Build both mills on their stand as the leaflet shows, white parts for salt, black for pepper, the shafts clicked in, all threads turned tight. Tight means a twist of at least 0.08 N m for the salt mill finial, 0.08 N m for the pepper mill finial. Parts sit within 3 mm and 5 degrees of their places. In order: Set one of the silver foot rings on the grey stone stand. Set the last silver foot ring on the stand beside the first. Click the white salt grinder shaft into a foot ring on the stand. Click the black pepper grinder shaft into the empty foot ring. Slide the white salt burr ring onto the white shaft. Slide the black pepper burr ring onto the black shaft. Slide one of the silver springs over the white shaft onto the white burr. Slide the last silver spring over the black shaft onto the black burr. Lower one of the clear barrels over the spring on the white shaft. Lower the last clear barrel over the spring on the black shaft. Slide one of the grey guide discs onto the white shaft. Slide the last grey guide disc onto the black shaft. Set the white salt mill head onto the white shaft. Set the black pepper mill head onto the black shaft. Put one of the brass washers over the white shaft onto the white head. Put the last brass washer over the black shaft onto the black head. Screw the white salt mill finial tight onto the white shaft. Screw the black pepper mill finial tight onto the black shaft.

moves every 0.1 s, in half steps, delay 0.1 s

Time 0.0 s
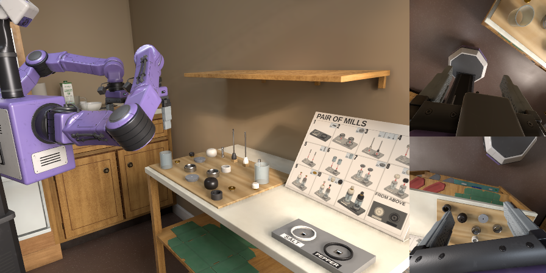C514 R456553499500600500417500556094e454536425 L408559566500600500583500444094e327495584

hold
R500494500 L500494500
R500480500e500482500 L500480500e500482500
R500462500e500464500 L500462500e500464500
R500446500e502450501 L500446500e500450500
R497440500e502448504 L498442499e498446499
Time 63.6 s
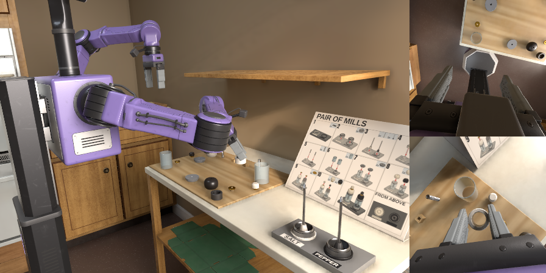C514 R534587513551586494488500401039e500543432 L448526571500600500559500419094e370475603

R544460379498508496500e467464398
R544458379498510496500
R543456381498508496500
R541456382500508497500
R541454382500506497500
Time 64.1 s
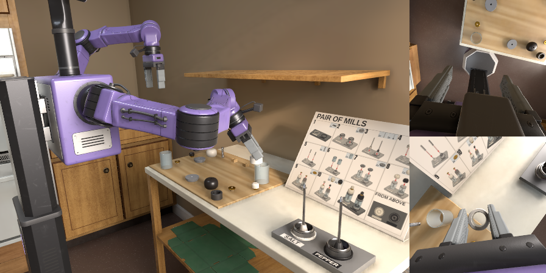C514 R543578485553584491482500402039e491533410 L448526571500600500559500419094e370475603

R540454381498506499500
R539456383
R537458382500504500500
R535462381
R535466378500502503500
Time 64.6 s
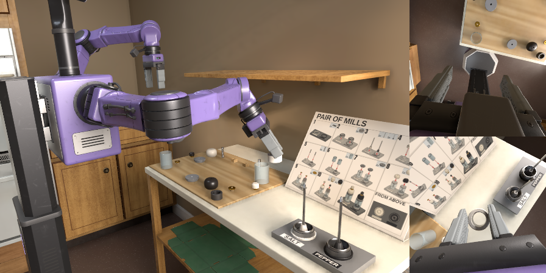C514 R552568458553584489479500402039e476524395 L448526571500600500559500419094e370475603

R535474378e439470462
R535484378501498506500
R531502387
R525518402500498503500
R516532436500498503500
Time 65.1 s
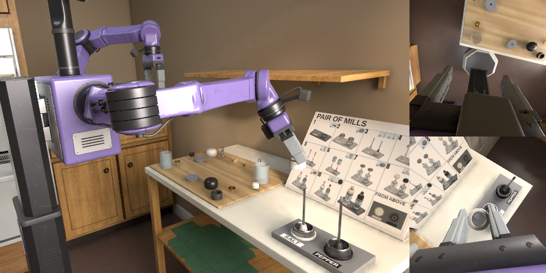C514 R560566431550586490480500402039e464519388 L448526571500600500559500419094e370475603

R508540464
R504552488
R500566497
R499584502
R499596502
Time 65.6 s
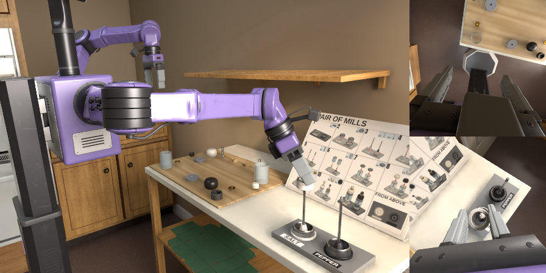C514 R561579426549587490480500402039e464519387 L448526571500600500559500419094e370475603

R499600502
R499594502
R497576500
R497556500
R498530499
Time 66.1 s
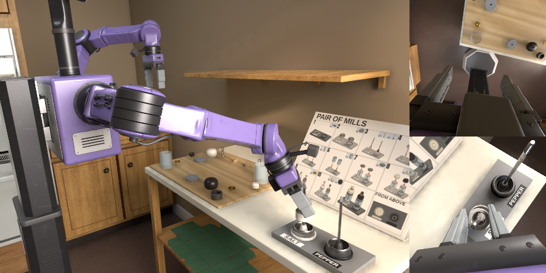C514 R561599427549587490481500402039e468522389 L448526571500600500559500419094e370475603

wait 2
R499498502
hold
R499500502
R502504501
R502510501
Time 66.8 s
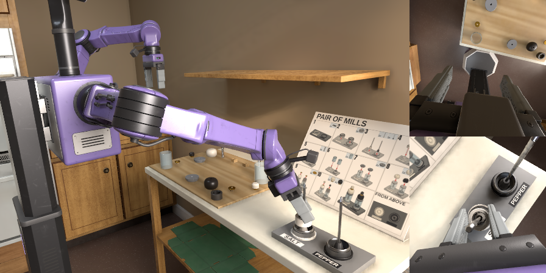C514 R561601427549586490481500402039e468522390 L448526571500600500559500419094e370475603

R502516501
R500520500
R500522500
R500520500
R500514500
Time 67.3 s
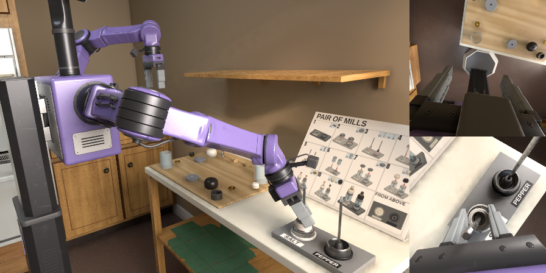C514 R561605427549587490481500402039e470523390 L448526571500600500559500419094e370475603

hold
hold
hold
R499500502500500500514
hold
hold
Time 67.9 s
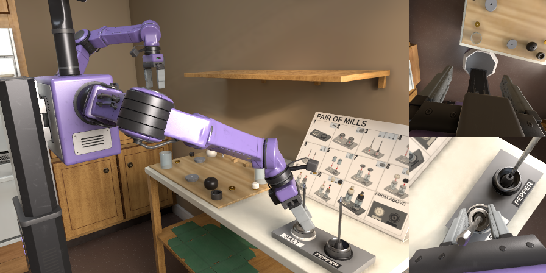C514 R561606427549586490481500402053e470523391 L448526571500600500559500419094e370475603

hold
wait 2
R500480500500500500508
R497460500
R487448505500504500500
R470452515500506500500e481482492
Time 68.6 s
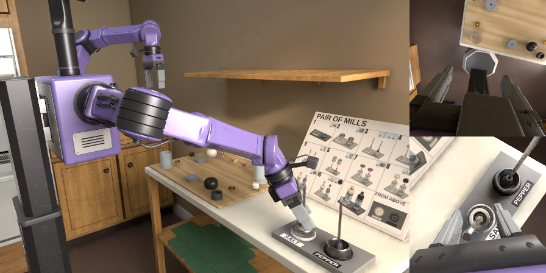C514 R561602427549586490480500402061e468522389 L448526571500600500559500419094e370475603

R446472538500512500500
R424496559499516502500
R411510577499520502500
R411516584500520500500
R417514590502518501500
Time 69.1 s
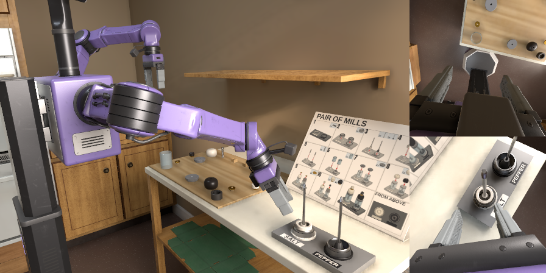C514 R546598438548586485470500405061e468521389 L448526571500600500559500419094e370475603

R419514594502516501500
R424510598500516503500
R425508599499514502500
R429502601499514502500
R429500601500514500500
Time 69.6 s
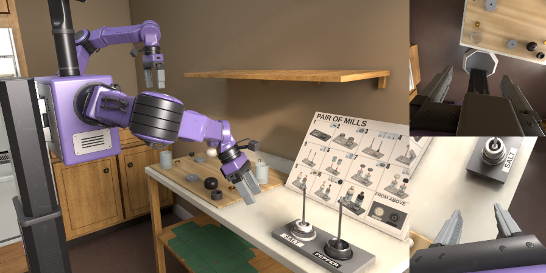C514 R528600460545587479458500409061e479528397 L448526571500600500559500419094e370475603

R430496602500514500500
R431496601500514500500e567554586
R434494593500514500500
R441496583500514500500
R456500562498510499500
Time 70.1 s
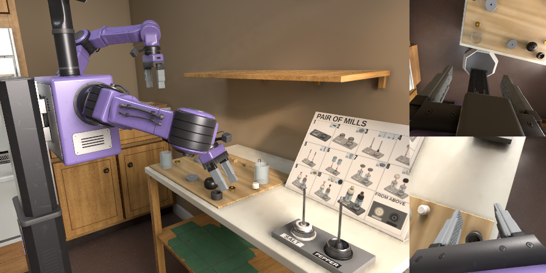C514 R512600483543587474448500415061e494539416 L448526571500600500559500419094e370475603

R470504540498508499500
R483506520500504500500
hold
hold
hold
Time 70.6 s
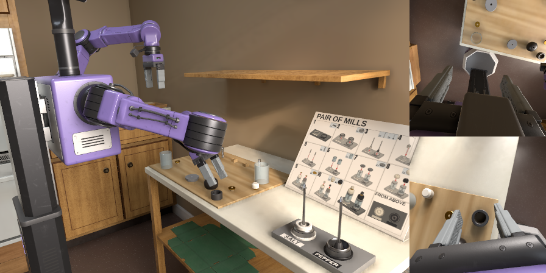C514 R507600490542587472444500417061e497541424 L448526571500600500559500419094e370475603

hold
R500512500
R500526500
R499540502
R499546502e497522505
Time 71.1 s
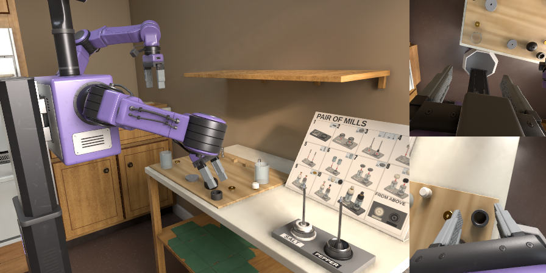C514 R507604490542586472444500417061e497543424 L448526571500600500559500419094e370475603

R499542502e495524504
R500532500
hold
R498506499
hold
